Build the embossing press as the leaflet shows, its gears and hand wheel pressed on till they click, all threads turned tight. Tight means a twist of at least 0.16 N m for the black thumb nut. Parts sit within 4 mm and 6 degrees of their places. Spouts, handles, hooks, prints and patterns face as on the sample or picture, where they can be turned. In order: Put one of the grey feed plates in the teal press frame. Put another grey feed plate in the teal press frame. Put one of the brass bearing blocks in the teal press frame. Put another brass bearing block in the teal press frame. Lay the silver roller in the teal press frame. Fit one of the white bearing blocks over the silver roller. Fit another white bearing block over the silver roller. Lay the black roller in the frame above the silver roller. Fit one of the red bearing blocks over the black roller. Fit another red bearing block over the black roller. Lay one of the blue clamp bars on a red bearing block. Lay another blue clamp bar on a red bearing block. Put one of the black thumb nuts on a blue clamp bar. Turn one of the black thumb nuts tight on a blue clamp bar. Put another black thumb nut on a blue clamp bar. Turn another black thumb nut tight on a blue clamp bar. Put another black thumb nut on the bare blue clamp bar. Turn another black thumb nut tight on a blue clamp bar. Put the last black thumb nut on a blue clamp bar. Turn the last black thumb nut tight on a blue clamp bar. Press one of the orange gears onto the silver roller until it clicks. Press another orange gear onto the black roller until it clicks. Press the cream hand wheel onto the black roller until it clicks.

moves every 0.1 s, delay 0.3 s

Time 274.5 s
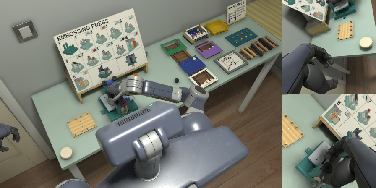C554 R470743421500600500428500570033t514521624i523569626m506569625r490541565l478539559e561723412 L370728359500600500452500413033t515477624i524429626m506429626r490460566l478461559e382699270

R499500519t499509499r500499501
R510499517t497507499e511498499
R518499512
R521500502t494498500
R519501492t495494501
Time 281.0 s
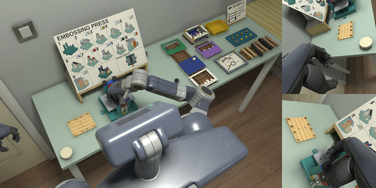C554 R472743420501600500406501533030t515524624i523569626m506569625r490540566l479539559e567723410 L370728359500600500452500413033t515477624i524429626m506429626r490460566l478461559e382699270

R500500499500447500500e469492513
R501499499500446500500
R501499499500445501500
R501500499500444501500e453481511
R501500499500457500500e463478508
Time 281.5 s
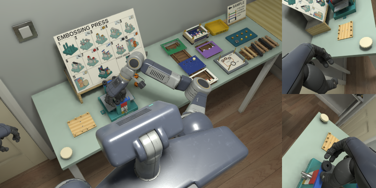C554 R472743420500600500419500442030t515524624i523569626m506569625r490540566l479539559e563715415 L370728360500600500452500413033t515477624i524429626m506429626r490460566l478461559e382699270

R501499499500480500500
hold
hold
hold
hold
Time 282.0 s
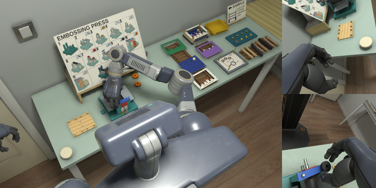C554 R472742420500600499476499403030t515524624i523569626m506569625r490540566l479539559e544707420 L369728359500600500452500413033t515477624i524429626m506429626r490460566l478461559e382699270

hold
R501501500
R501501500
hold
hold
Rt500505500i500495500m500496500
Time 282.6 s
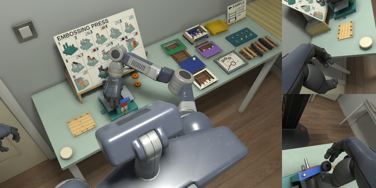C554 R472743420500600499476499403030t515524624i523569626m506569625r490540566l479539559e544707420 L370728359500600500452500413033t515477624i524429626m506429626r490460566l478461559e382699270

hold
Rt500505500i500494500m500496500
R501499499500502500500t500499500i500494500m500496500
R501499499500509500500t500499500i500494500m500496501
R501500499500517500500i500499499m500496500
R502500500501529500500m500495500e527508496
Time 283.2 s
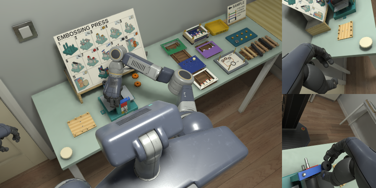C554 R472743420500600499475499403022t515527625i523564626m506565625r490540566l479539559e544707420 L370728359500600500452500413033t515477624i524429626m506429626r490460566l478461559e382699270

R502500500501540500500m500497500
R502500500500545500500t501516496i499492498m500493497r500501498l500500499e539511490
R502499499500545501500t504529490i498485496m499487493r500500497l501500497
R502499498500545501500t509538484i497481493m499483490r500500497e534504489
R502499498500546500500i496481493m499483491r500500497l501501497
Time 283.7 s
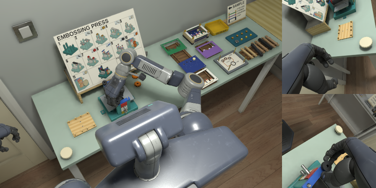C554 R472743420500600500431500428021t512525625i524562625m506561626r490540566l479539559e555711418 L370728359500600500452500412033t515477624i524429626m506429626r490460566l478461559e382699270

R501499498500546500500t510534486i496481492m499483491r500500497
R501499497500544500500i496480492r500500497l500500498
R501499497500538500500r500500497l500500498e506492500
R500499498500530500500
R501499498500517500500t513534486r499501497l500501498
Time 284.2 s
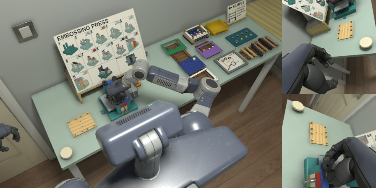C554 R472743421500600500400500505015t508530623i524560625m505560625r491540561l479540555e572713413 L370728360500600500452500413033t515477624i524429626m506429626r490460566l478461559e382699270

R501499498501506500500
hold
Rt515534486r500501499l500501499
R501499498500501500500
R501499498500506500500
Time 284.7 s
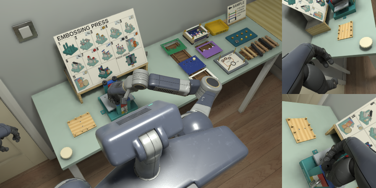C554 R472743420499600500409499541014t506530623i523559625m505560625r490541558l479541552e573711413 L370728360500600500452500413033t515477624i524429626m506429626r490460566l478461559e382699270

R500499497500513499500r500501499l500500499e493494505
R500499497500521499500
R499499497500526499500
R499499498500525499500
R499499498500520499500
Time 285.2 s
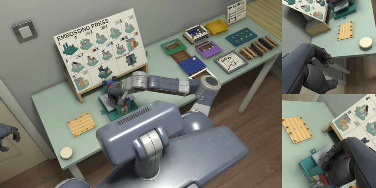C554 R472743420499600500415499553015t506530623i523559625m505560625r490542556l478542551e572710414 L370728360500600500452500413033t515477624i524429626m506429626r490460566l478461559e382699270

R500499498501512500500t518535486m500482491r500501499
hold
hold
R500499498500500499500t516526491i498486494m501486493
Rt506509498i499495498m501495498
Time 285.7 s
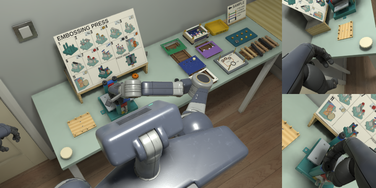C554 R471743420499600501438499579013t504530623i523558625m504560625r490543556l478542551e564709417 L370728360500600500452500413033t515477624i524429626m506429626r490460566l478461559e382699270

Rt500499500i500501500m501501500
Rt500498500i499503500m500502500
Rt501497500i499504500m500503500
Rt501496500i500504500m500503500
Rt507490501i500512500m501511499r500498504l500499504
Rt509493501i501511500m502510499r500499503l500499503
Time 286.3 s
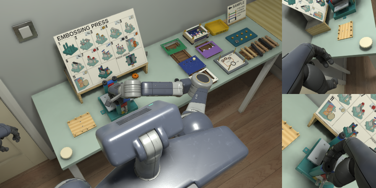C554 R471743420499600501438499579018t502528623i523560625m503562626r490543555l478542551e563709417 L370728359500600500452500413033t515477624i524429626m506429626r490460566l478461559e382699270

Rt508497501m502506500r500498506l501498505
Rt505500500l500500503
Rt503501500m501500500l500501503
Rr500500502l500500502
R501499499t501500501r500500502
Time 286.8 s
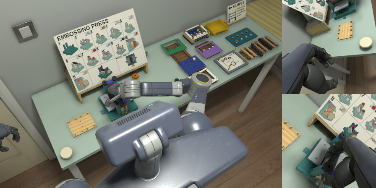C554 R471743420500600501438499579038t511520624i523573625m505573625r490541560l478540554e563709417 L370728359500600500452500412033t515477624i524429626m506429626r490460566l478461559e382699270

R501498499r500500502
R502497499r500500502l501500501
R504493502r500500502
R509490505e507494499
R518491512500499500500l500499501e520494495
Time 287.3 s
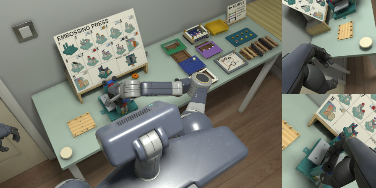C554 R471742420500600501438499579038t514520625i524573625m506573625r490540564l478540558e563709417 L370728359500600500452500413033t515477624i524429626m506429626r490460566l478461559e382699270

R528493519e531498489
R539498527499498500500e541504481
R546502533e547509474
R550503537500498501500e543509470
R551503537501497500500e538507470
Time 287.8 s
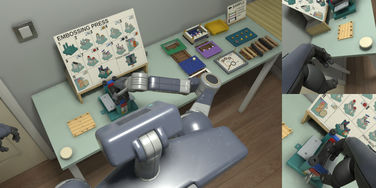C554 R480739427500600501437500578038t514520625i524573625m506573625r490540566l479539559e571707414 L370728359500600500452500413033t515477624i524429626m506429626r490460566l478461559e382699270

R551503536e531505472
R550501537500498500500e522504477
R550502537500497500500e517504480
R550505536500497500500e512505484
R548511534501497500500e508508487
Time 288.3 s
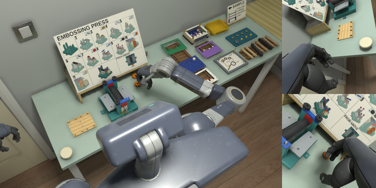C554 R508740447500600500434500575038t514520625i524573625m506573625r490540566l479539559e594711399 L370728359500600500452500412033t515477624i524429626m506429626r490460566l478461559e382699270

R546518533e504509491
R544525532500498499500e500510495
R542531530500497499500e496512498
R537534526e494513500
R530534521501498500500e493512502
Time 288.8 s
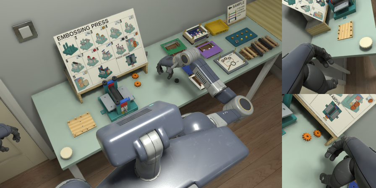C554 R534747467499600500431500572038t514520625i524573625m506573625r490540566l478539559e600714390 L370728360500600500452500413033t515477624i524429626m506429626r490460566l478461559e382699270

R522529515
R514523509
R507515504
R502508501
hold
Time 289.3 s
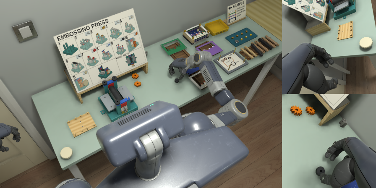C554 R551765479499600500428500569038t514520625i524573625m506573625r490540566l478539559e597721390 L370728360500600500452500413033t515477624i524429626m506429626r490460566l478461559e382699270

hold
R500500499
hold
hold
hold
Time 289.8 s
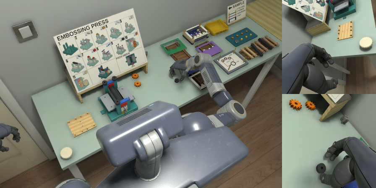C554 R552768480500600501428499569038t514520625i524573625m506573625r490540566l479539559e596723390 L370728360500600500452500413033t515477624i524429626m506429626r490460566l478461559e382699270

R500498499
R500498498
R500498498
R500499499
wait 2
R501503499
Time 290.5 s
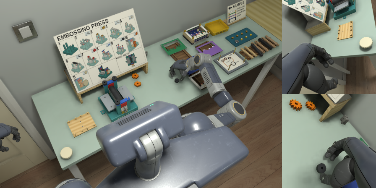C554 R551768480500600500428499570038t514520625i524573625m506573625r490540566l479539559e596723390 L370728360500600500452500413033t515477624i524429626m506429626r490460566l478461559e382699270

R501506500
R501510500
R500513500499499500500
R500511499
R500507499500500500500
hold
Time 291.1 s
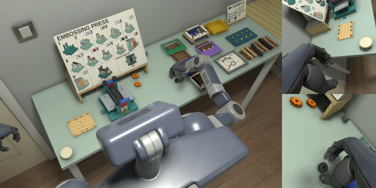C554 R552771480500600500428500569038t514520625i524573625m506573625r490540566l479539559e595724390 L370728360500600500452500413033t515477624i524429626m506429626r490460566l478461559e382699270

hold
hold
Rt501506500i500496500m500496500
hold
Rt500506499i500496500m500496500
Rt500505500i500496500m500496500
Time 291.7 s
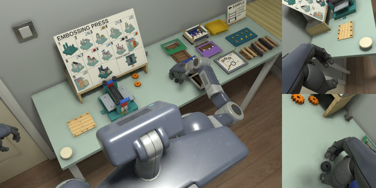C554 R552774480500600500428500569038t514520625i524573625m506573625r490540566l479539559e594726390 L370728360500600500452500413033t515477624i524429626m506429626r490460566l478461559e382699270

Rt500504500i500496500m500496500
Rt500503500i500496500m500496500
Rt500504500i500496500m500496500
Rt500499500i500501500m500496500
Rt500503499i500499500m500499500
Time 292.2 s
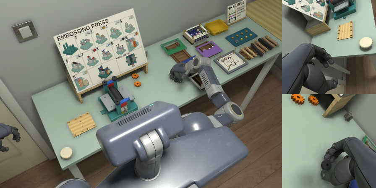C554 R552774480500600500428500569023t515529624i524567625m506567625r490540566l479539559e594726390 L370728360500600500452500413033t515477624i524429626m506429626r490460566l478461559e382699270

Rt501510497i499496499m500497498r500500498l500500498
Rt501514496i499494498m500496498r500500497l501500497
Rt500510497m500496498
Rt500510497m500495498r500500497l501501497
Rt500510497r500500497
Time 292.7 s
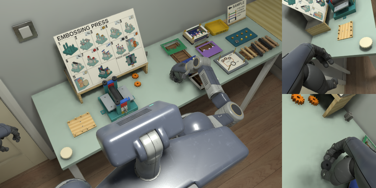C554 R552774480500600500428500569020t515530624i524565625m506564625r490540566l478539559e594726390 L370728360500600500452500413033t515477624i524429626m506429626r490460566l478461559e382699270

Rt501511497r500500497l500500498
Ri499494499r500500497l500500498
Rl500500498
Rt500512497r500501497l500501498
R500497499l500501498
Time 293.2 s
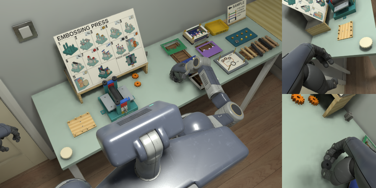C554 R552774480500600500428500569019t515531624i523565625m506564625r491540561l479540555e594726390 L370728360500600500452500413033t515477624i524429626m506429626r490460566l478461559e382699270

R499493498500499500500i499493498m500494498
R496486495500498500500t500513496r499501499l500501499e504492501
R488480490500495500500e505490501
R479476483500491500500r499501499e504492501
R470474476500487500500e503493501
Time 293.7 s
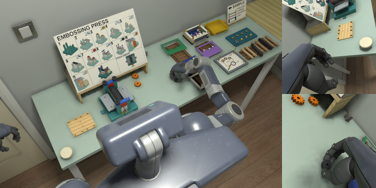C554 R551773480500600500427500569018t515531624i523565625m506564625r491541557l479541552e594725390 L370728360500600500452500413033t515477624i524429626m506429626r490460566l478461559e382699270

R462474470500483500500t501514496r500502499e501494503
R457475466500481500500i499492498e498494506
R454476464500480500500t501515495m500493497e496494509
R454477464500479500500e493492513
R455477464499480500500e490491516
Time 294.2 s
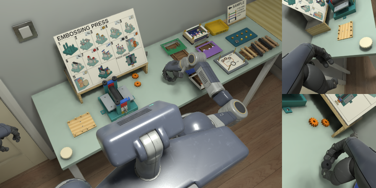C554 R538761469500600500415500553018t515531624i523565625m506564625r490542556l478542551e597721390 L370728360500600500452500413033t515477624i524429626m506429626r490460566l478461559e382699270

R455476464499480501500e487491518
R455476464500480501500e483491520
R455476465500480500500e479489523
R455477465500480500500e475487525
R458481467499481501500e474489523
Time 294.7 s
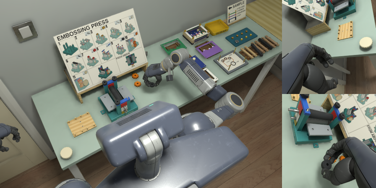C554 R513748450500600500401500517018t515532624i524565625m506564625r490543556l478542551e593716397 L370728360500600500452500413033t515477624i524429626m506429626r490460566l478461559e382699270

R464487470499484501500e474492519
R473494477500488500500
R482501485500491500500
R490505492500495501500
R497506496
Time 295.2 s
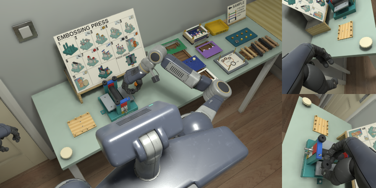C554 R489737432500600500402500481018t515532624i524565625m506564625r490543556l478542551e580710409 L370728360500600500452500413033t515477624i524429626m506429626r490460566l478461559e382699270

R501505499
hold
hold
hold
hold
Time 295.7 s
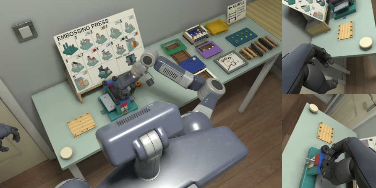C554 R483739427500600500404500472018t515532624i524565625m506564625r490543556l478542551e576712411 L370728359500600500452500413033t515477624i524429626m506429626r490460566l478461559e382699270

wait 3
R502501500499500500500
R503502500498500500500
R504502500497500501500
R504503500497500501500
R503504500
R501505500
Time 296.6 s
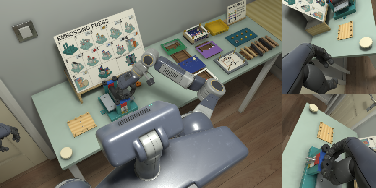C554 R484740428500600499404500473018t515532624i524565625m506564625r490543556l478542551e576712411 L370728359500600500452500413033t515477624i524429626m506429626r490460566l478461559e382699270

hold
R501502499t501513496i499491497
hold
hold
R501501499500511500500e508499496
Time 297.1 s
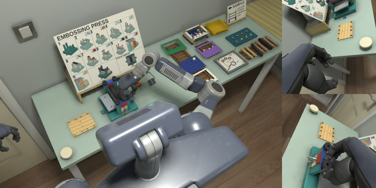C554 R484742428499600496404498473018t515532624i524565625m506564625r490543556l478542551e576714410 L370728359500600500452500413033t515477624i524429626m506429626r490460566l478461559e382699270

R502501499500524500500
R502501499500536500500
R502502498500544500500
R502502498500548500500e502515492
R501501498500550500500e482538495
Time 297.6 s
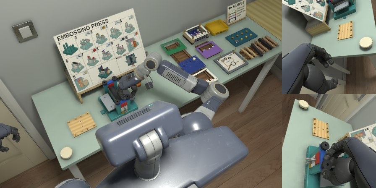C554 R484742428498600496400498496018t515531624i524564625m506564624r490543556l478542551e579714408 L370728359500600500452500413033t515477624i524429626m506429626r490460566l478461559e382699270

R501501498500547500500e471537500
R501501498500541500500
R501501499500529500500
R501501499500514500500
hold
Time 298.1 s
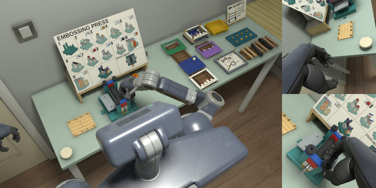C554 R484742427496600499433498574018t514532624i524564625m506564624r490543556l478542551e577725405 L370728359500600500452500413033t515477624i524429626m506429626r490460566l478461559e382699270

hold
Rt502511497i499494498m500495498
Rt501504499i500498499m500498499
Rt500499500i500501500m500501500
Rt500498500i500502500m500502500
Rt500497500i500503500m500503500
hold
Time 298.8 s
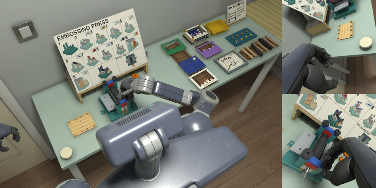C554 R484742427496600500448498585020t515530624i525565625m506565624r490543556l478542551e572726407 L370728359500600500452500413033t515477624i524429626m506429626r490460566l478461559e382699270

Rt500498500
Rt500497500r500499502l501498502 L501499499
Ri499501501m500501501r500498506l501498505
R500500500500500498500r500498504l500499504
R498501502500500496500r500497504l500499503
R497501504500500497500t500499501r500498504l500500502
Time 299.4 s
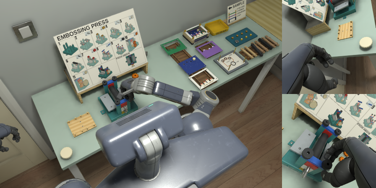C554 R484742427496600500448498586027t515526624i525568625m506568624r490543557l479540552e572726407 L370728359500600500452500413033t515477624i524429626m506429626r490460566l478461559e382699270

R496500505
R491500503l500500502
R485500502t501502500r500501502
R484500507l500500502
R489500514t503507499
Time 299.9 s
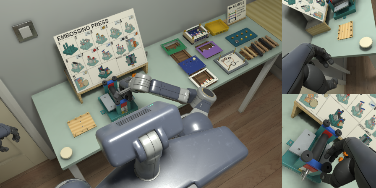C554 R483743429500600499448500585033t514521625i524569626m506569625r490539564l478539557e569724409 L370728359500600500452500413033t515477624i524429626m506429626r490460566l478461559e382699270

R499500518t501508498l501500501
R509500518t499510498
R517499512t496507499e514499495
R521500504t493502500
R519500493t493497500
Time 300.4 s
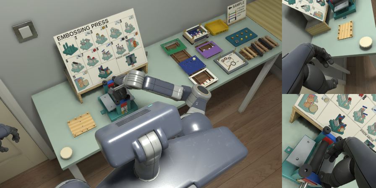C554 R477743434500600499448501585030t521524624i524569626m506569625r490540566l479539559e564723412 L369728359500600500452500412033t515477624i524429626m506429626r490460566l478461559e382699270

R513501484t494493501
R504501481t498491502
R494500482t500491502
R486500487t504492502
R481500494500500500500t507495501
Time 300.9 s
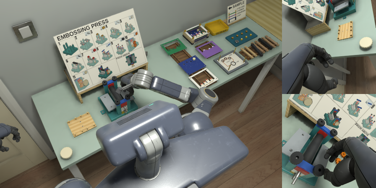C554 R485743433500600500448500586023t511531623i524569626m506569625r490540566l479539559e570724408 L370728360500600500452500413033t515477624i524429626m506429626r490460566l478461559e382699270

R483500505t509501500e485493509
R488500514t508506500
R498499518t504509499
R508499517t501511499
R516499514t498518498
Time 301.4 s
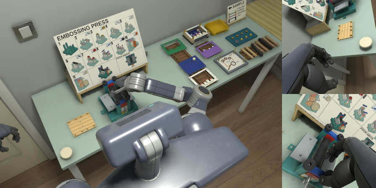C554 R478743431500600499448501586039t516515625i524569626m506569625r490540566l479539559e564723411 L370728359500600500452500412033t515477624i524429626m506429626r490460566l478461559e382699270

R521500507t494515498
R522500498t487512498
R518501488t485501500
R507501481t488492502
R495501479t492487503e494498503
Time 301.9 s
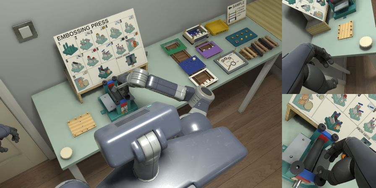C554 R481742436500600500449500586020t526534622i524569626m506569625r490540566l479539559e567723410 L369728359501600500452500412033t515477624i524429626m506429626r490460566l478461559e382699270

R485501485t498485503
R480500493t504487503
R482500504t509495502
R487501513t513503502
R497501518t512511501
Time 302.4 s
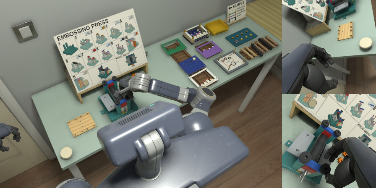C554 R482743429500600500449500586033t502521623i524569626m506569625r490540566l479539559e568724410 L370728360500600500452500413033t515477624i524429626m506429626r490460566l478461559e382699270

R507501519t507517500
R516501514t500517499
R521500506t495513498
R521500495t492506499e517502492
R516501485t491498500
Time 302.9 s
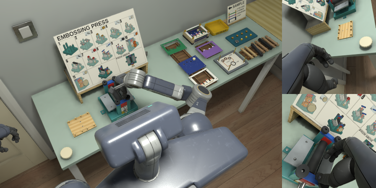C554 R478743435500600499448501586034t526520625i524569626m506569625r490540566l479539559e564723412 L369728359500600500452500412033t515477624i524429626m506429626r490460566l478461559e382699270

R505501480t491491502
R496501479t494485503
R496501482t499483503
R498500486t506484503
R500500493t508490502
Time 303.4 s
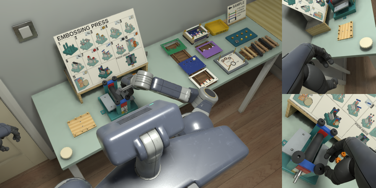C554 R485743432500600500449500586016t509538621i524569626m506569625r490540566l479539559e570724409 L370728360500600500452500413033t515477624i524429626m506429626r490460566l478461559e382699270

Rt504499501
Rt502503500
Rt501505500
hold
hold
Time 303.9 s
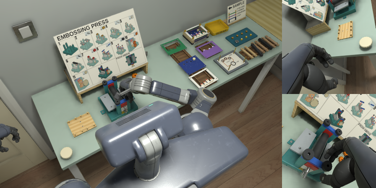C554 R484743428500600500448500586034t514520625i524569626m506569625r490540566l479539559e569725409 L370728359500600500452500412033t515477624i524429626m506429626r490460566l478461559e382699270

R501499499500478500500
R501499499500456500500
R502499500500449500500e523493492
R501499500500449501500e514488499
R501499500500449501500
